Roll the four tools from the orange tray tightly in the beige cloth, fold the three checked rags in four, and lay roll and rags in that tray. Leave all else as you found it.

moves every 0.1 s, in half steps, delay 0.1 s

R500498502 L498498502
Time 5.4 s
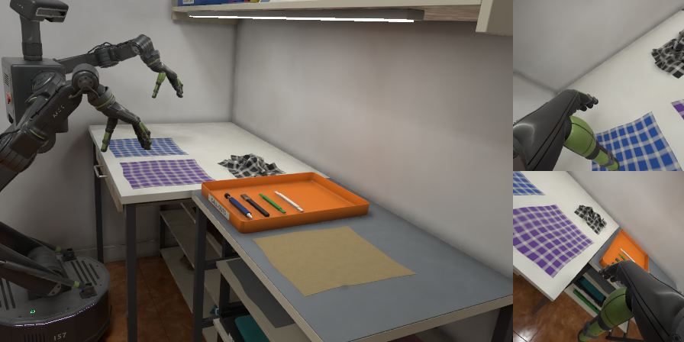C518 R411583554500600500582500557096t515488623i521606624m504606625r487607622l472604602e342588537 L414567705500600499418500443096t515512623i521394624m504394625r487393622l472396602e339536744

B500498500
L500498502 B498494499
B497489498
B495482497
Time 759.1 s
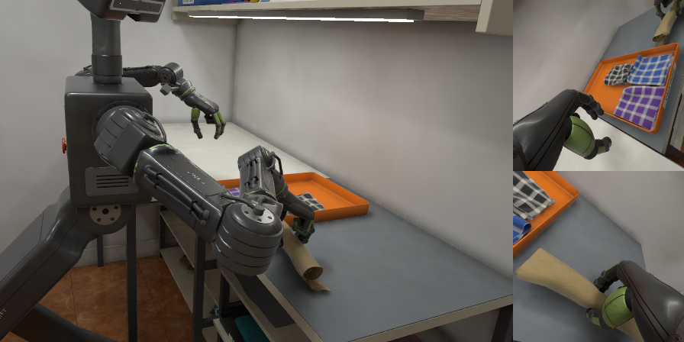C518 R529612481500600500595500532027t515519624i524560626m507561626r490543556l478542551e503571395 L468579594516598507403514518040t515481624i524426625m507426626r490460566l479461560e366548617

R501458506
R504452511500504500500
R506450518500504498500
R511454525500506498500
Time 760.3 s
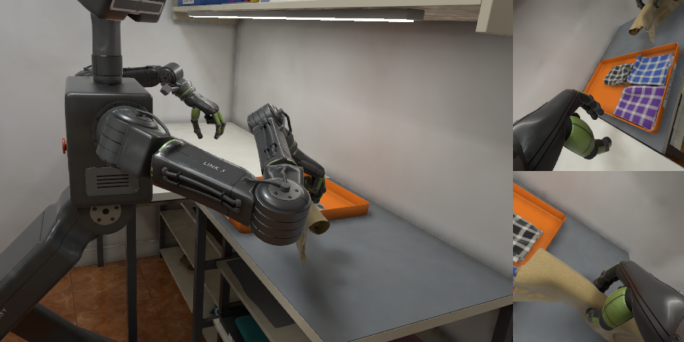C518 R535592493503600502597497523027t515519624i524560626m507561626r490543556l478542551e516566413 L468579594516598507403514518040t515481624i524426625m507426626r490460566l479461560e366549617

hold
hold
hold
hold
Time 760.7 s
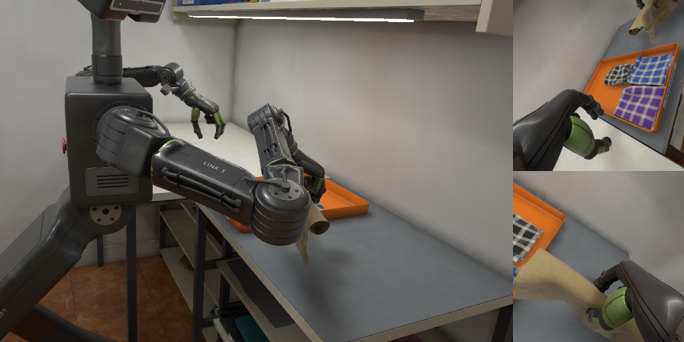C518 R535592493503600502597496523027t515519624i524560626m507561626r490543556l478542551e516566413 L468579594516598507403514518040t515481624i524426625m507426626r490460566l479461560e366549617

hold
hold
hold
hold
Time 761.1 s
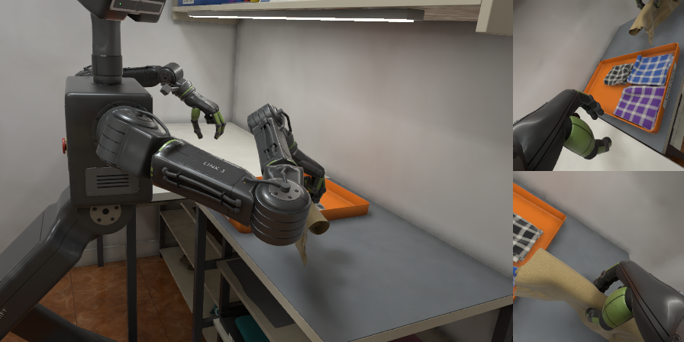C518 R535592493503600502597496523027t515519624i524560626m507561626r490543556l478542551e516566413 L468579594516598507403514518040t515481624i524426625m507426626r490460566l479461560e366549617

hold
hold
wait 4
B500500502
B500500504
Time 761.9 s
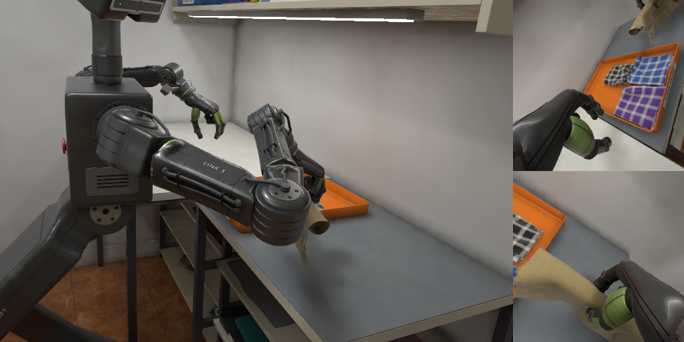C518 R535592493503600502597496523027t515519624i524560626m507561626r490543556l478542551e516566413 L468579594516598507403514518040t515481624i524426625m507426626r490460566l479461560e366549617

B500500507
B500500508
B500500510
B500500511
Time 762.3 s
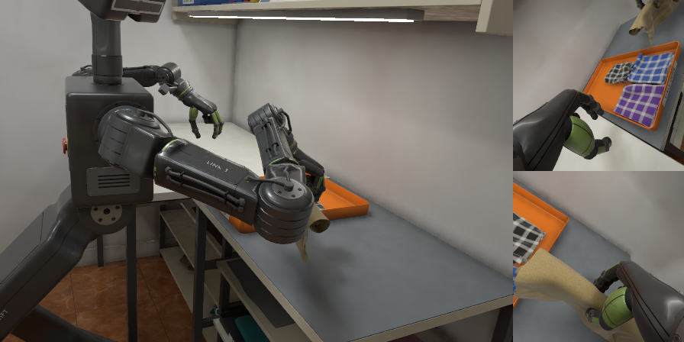C518 R535592496503600502597496525027t515519624i524560626m507561626r490543556l478542551e518566415 L466579595516598508402514516040t515481624i524426625m507426626r490460566l479461560e363549616

B500500513
B500500514
B500500515
B500500516
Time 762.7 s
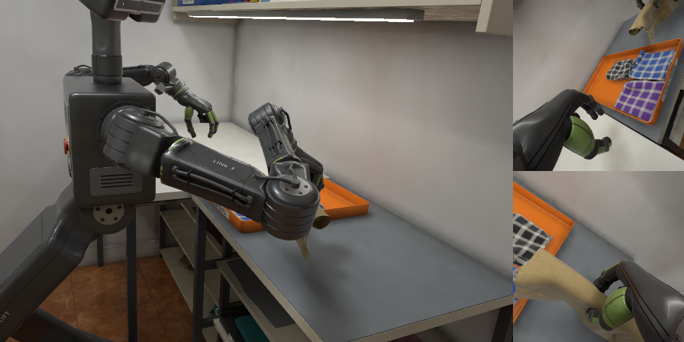C518 R535592500503600502596496529027t515519624i524560626m507561626r490543556l478542551e520566418 L462579597515598508402514512040t515481624i524426625m507426626r490460566l479461560e360549614

B500500517
B500500517
B500500517
B500500518
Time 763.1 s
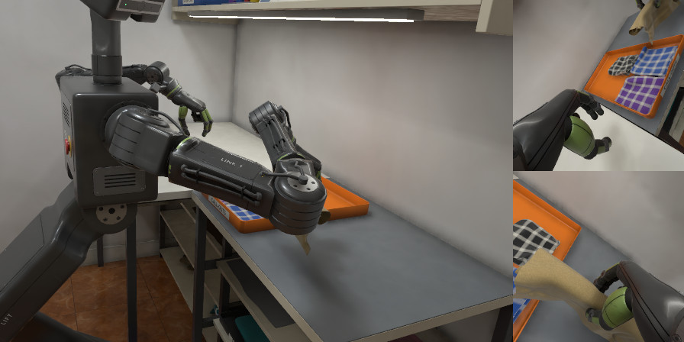C518 R534592507503600502594497534027t515519624i524560626m507561626r490543556l478542551e524566425 L456579599515598509401514507040t515481624i524426625m507426626r490460566l479461560e352549610

B500500518
B500500517
B500500516
B500500515
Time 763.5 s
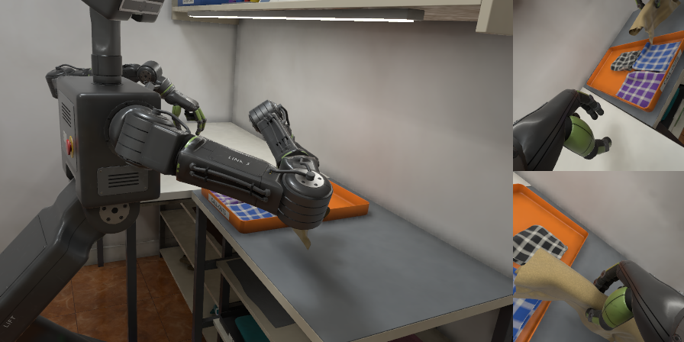C518 R533592513503600502592497539027t515519624i524560626m507561626r490543556l478542551e528566431 L451579601514598510401514502040t515481624i524426625m507426626r490460566l479461560e346549607

B500500514
B500500513
B500500512
B500500510
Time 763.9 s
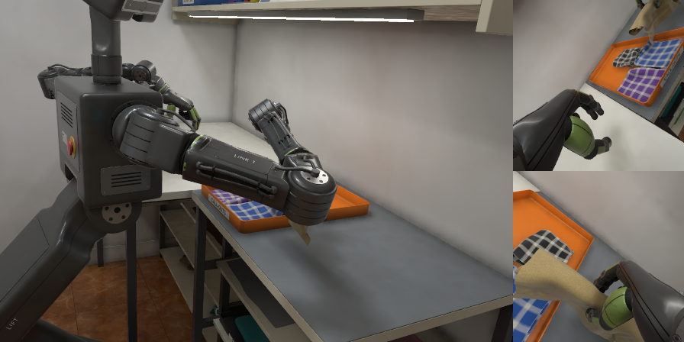C518 R532592517503600502591497542027t515519624i524560626m507561626r490543556l478542551e530566434 L447579603514598510401514498040t515481624i524426625m507426626r490460566l479461560e343549605

B500500508
B500500506
B500500504
B500500502
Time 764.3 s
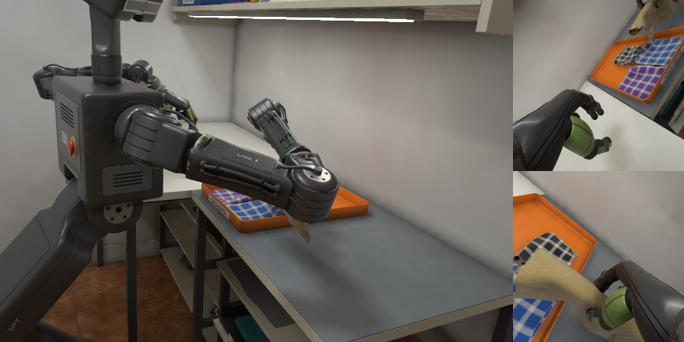C518 R532592520503600502590496544027t515519624i524560626m507561626r490543556l478542551e531566437 L444579603514598511401514496040t515481624i524426625m507426626r490460566l479461560e340549603

B500500502
B500500503
B500500506
B500500509
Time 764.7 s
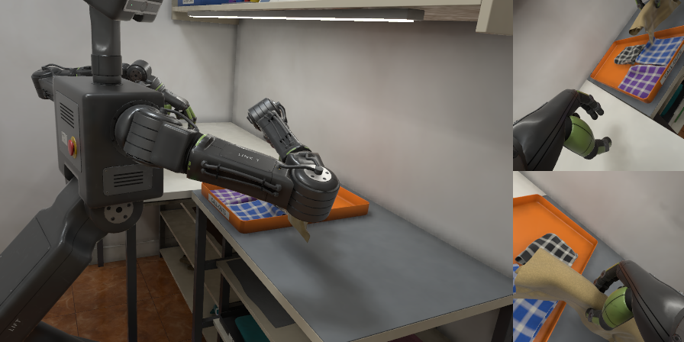C518 R532592521503600502589496545027t515519624i524560626m507561626r490543556l478542551e532566438 L443579603514598511401514495040t515481624i524426625m507426626r490460566l479461560e339549602

B500500512
B500500514
B500500515
B500500516
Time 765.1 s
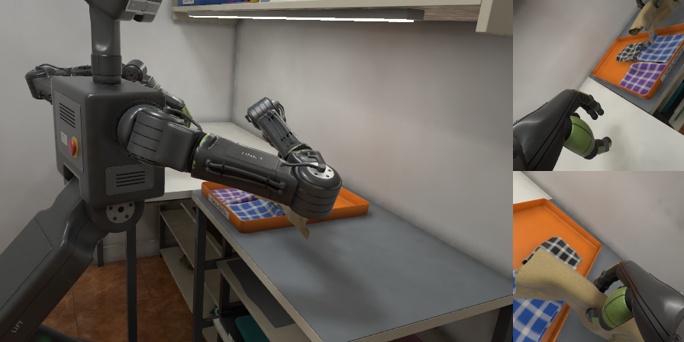C518 R530592526503600502587496549027t515519624i524560626m507561626r490543556l478542551e534566443 L439579605513598511401514491040t515481624i524426625m507426626r490460566l479461560e334549599

B500500516
B500500515
B500500514
B500500512
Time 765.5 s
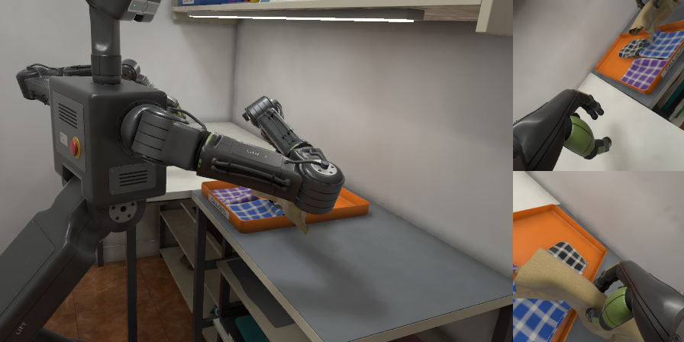C518 R529592530503600502585497552027t515519624i524560626m507561626r490543556l478542551e536566447 L434579605513598512402514487040t515481624i524426625m507426626r490460566l479461560e330549596

B500500509
B500500505
hold
hold
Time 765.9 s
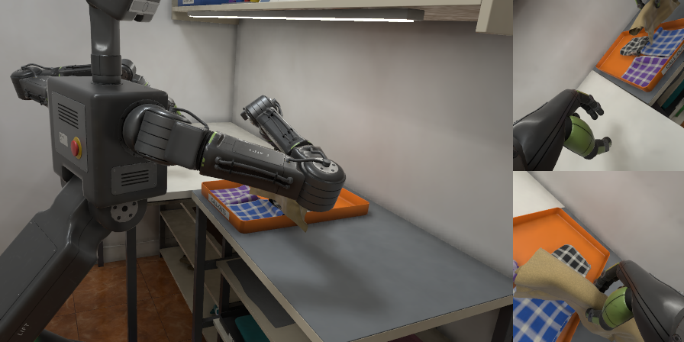C518 R528592533503600503584496554027t515519624i524560626m507561626r490543556l478542551e537566451 L431579606513598512402514485040t515481624i524426625m507426626r490460566l479461560e328549593

hold
hold
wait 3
R507498508
R512498521
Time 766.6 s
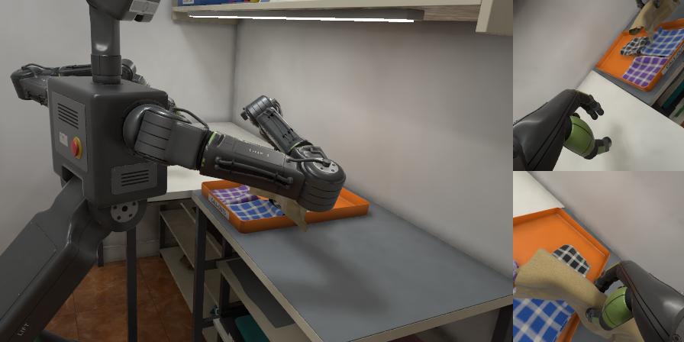C518 R528592534503600503584496554027t515519624i524560626m507561626r490543556l478542551e537566451 L431579606512598512402514485040t515481624i524426625m507426626r490460566l479461560e328549593

R522496540500502498500
R531496554501502496500
R537496565501502496500
R540496570503504497500
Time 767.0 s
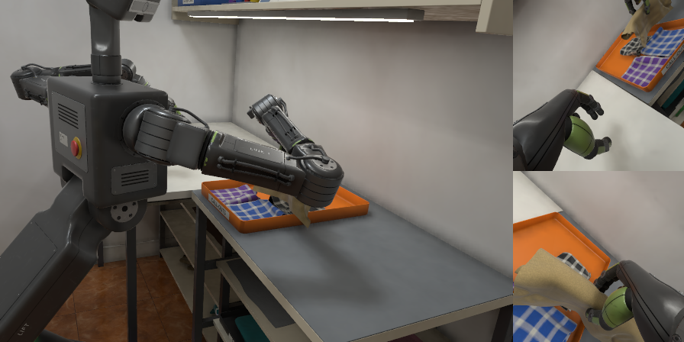C518 R534592545504600503585495553027t515519624i524560626m507561626r490543556l478542551e537567461 L431579606512598512402514485040t515481624i524426625m507426626r490460566l479461560e328549593

R540496570503504497500
R541494568503502495500e497488553
R541494568503502495500
R541494568503504497500
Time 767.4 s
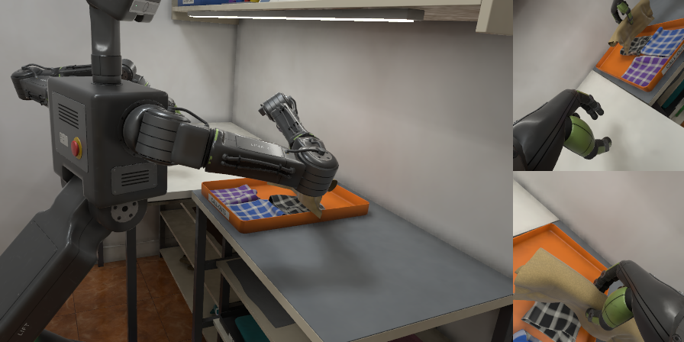C518 R542591559506600503585493551027t515519624i524560626m507561626r490543556l478542551e536566470 L432579606512598512402514485040t515481624i524426625m507426626r490460566l479461560e328549593

R541496568501504496500
R541496566501502494500
R542498562503502495500
R545500559505504495500
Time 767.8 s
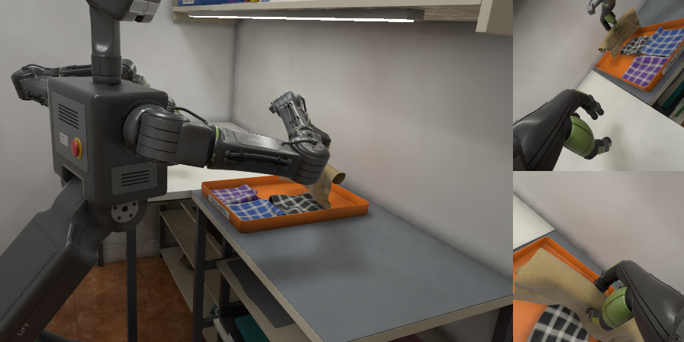C518 R551591574509600504586491550027t515519624i524560626m507561626r490543556l478542551e534564483 L432579606512598512402514485040t515481624i524426625m507426626r490460566l479461560e328549593

R548502553505504495500
R548504551503504495500
R549506549503502495500e476484552
R549506549505502495500e474480554
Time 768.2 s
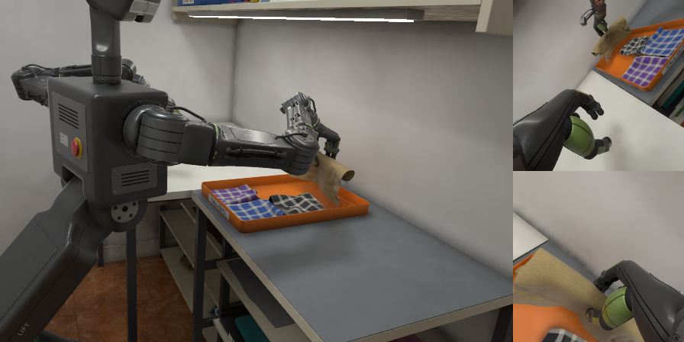C518 R561593586512599505587487547027t515519624i524560626m507561626r490543556l478542551e529562494 L432579606512598512402514485040t515481624i524426625m507426626r490460566l479461560e328549593

R547504547505504495500
R542504544503504495500
R532500531503502495500
R520498519
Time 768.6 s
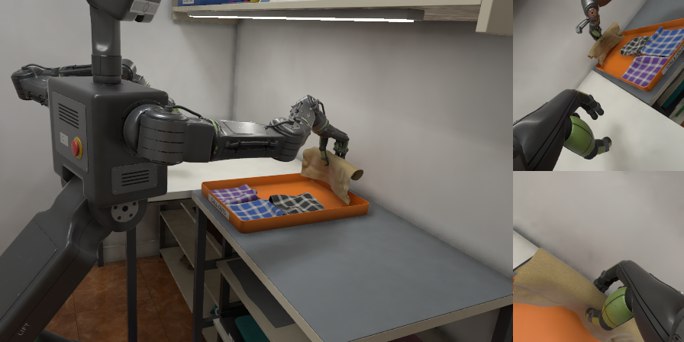C518 R571595598515599507588484545027t515519624i524560626m507561626r490543556l478542551e520558509 L431579606512598512402514485040t515481624i524426625m507426626r490460566l479461560e328549593

R511498506
hold
hold
hold
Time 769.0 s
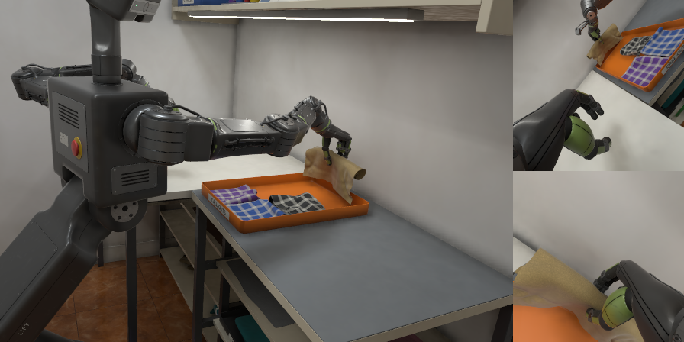C518 R572596599515599507588483544027t515519624i524560626m507561626r490543556l478542551e518557511 L431579606512598512402514485040t515481624i524426625m507426626r490460566l479461560e328549593

hold
hold
hold
R499496496
hold
